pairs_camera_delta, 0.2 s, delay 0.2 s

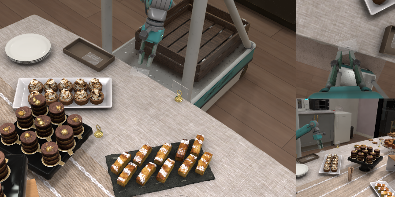R -11 -134 1616, -23 88 41, -92 -33 19, 20. Camera 1828, 5 -71 -70

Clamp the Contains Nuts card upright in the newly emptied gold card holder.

position x=+5 y=-2 z=+8 rotation rx=-14.8 ry=+17.8 rz=+19.9 grip=+14
